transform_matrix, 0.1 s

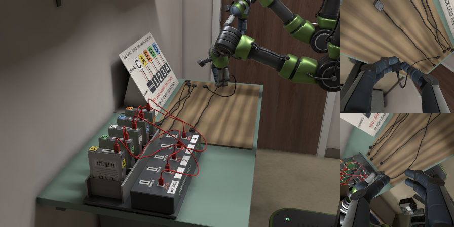R 473 -81 320, 20 27 -94, -54 -77 -33, 32, tips 0 -25 146, 12 24 147, -12 24 147. L 499 72 189, 2 -33 -95, 54 -79 28, 11, tips 0 15 145, 12 -7 146, -12 -18 147. Base. Camera 316 1422 690, 24 -87 -43, -96 -26 -2
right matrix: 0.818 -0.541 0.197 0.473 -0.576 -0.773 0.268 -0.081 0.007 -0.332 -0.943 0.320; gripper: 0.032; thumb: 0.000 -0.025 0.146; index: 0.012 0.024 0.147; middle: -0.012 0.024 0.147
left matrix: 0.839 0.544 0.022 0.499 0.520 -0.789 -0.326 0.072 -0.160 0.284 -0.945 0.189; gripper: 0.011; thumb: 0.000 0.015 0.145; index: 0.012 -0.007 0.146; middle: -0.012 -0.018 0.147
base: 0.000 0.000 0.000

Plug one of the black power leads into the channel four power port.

right matrix: 0.817 -0.535 0.214 0.472 -0.576 -0.770 0.273 -0.033 0.018 -0.346 -0.938 0.321; middle: -0.012 0.023 0.147
left matrix: 0.723 0.690 0.043 0.498 0.605 -0.602 -0.521 0.062 -0.334 0.403 -0.852 0.220; gripper: 0.000; thumb: 0.000 0.008 0.143; middle: -0.012 -0.004 0.143
